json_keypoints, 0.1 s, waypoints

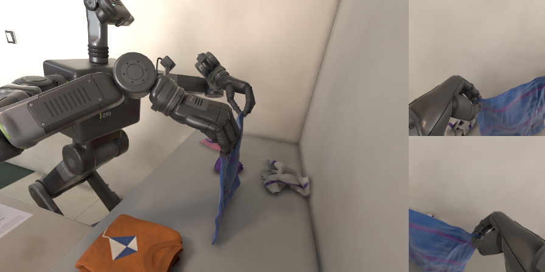R 572 -149 1102, 25 41 -88, 93 16 34, 0, tips 17 45 122, 20 58 125, 4 55 124, -12 52 122, -28 53 109. L 532 99 1104, 38 -42 -83, -93 -16 -34, 0, tips 16 -44 122, 21 -58 125, 4 -54 124, -13 -52 122, -28 -54 109. Base. Camera 715 -563 1304, -38 83 -40, 89 45 9
{"right": {"points": [542.5, -198.4, 1207.5, 563.0, -150.4, 1099.0, 581.5, -147.2, 1105.8], "thumb": [17.2, 44.8, 122.1], "index": [20.4, 58.1, 125.4], "middle": [4.3, 54.9, 124.2], "ring": [-12.4, 51.8, 122.0], "little": [-27.5, 53.3, 109.4]}, "left": {"points": [486.0, 148.5, 1203.3, 522.3, 97.1, 1100.6, 540.8, 100.3, 1107.5], "thumb": [16.2, -43.6, 121.6], "index": [20.8, -57.9, 124.8], "middle": [3.6, -54.2, 123.7], "ring": [-12.6, -52.0, 121.8], "little": [-27.5, -53.9, 109.1]}, "base": [0.0, 0.0, 0.000]}

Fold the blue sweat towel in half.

{"right": {"points": [547.5, -189.9, 1199.8, 570.7, -150.9, 1088.2, 589.3, -147.6, 1095.0], "thumb": [17.8, 59.6, 115.3], "index": [19.8, 45.0, 120.3], "middle": [4.4, 51.6, 122.6], "ring": [-12.5, 51.7, 122.0], "little": [-27.4, 53.7, 109.4]}, "left": {"points": [494.7, 129.8, 1199.4, 530.0, 95.4, 1089.6, 548.5, 98.5, 1096.4], "thumb": [17.7, -56.6, 115.6], "index": [20.2, -46.4, 120.4], "middle": [4.1, -52.0, 122.3], "ring": [-12.6, -52.9, 121.9], "little": [-27.6, -54.8, 109.1]}, "base": [0.3, 0.0, 0.000]}
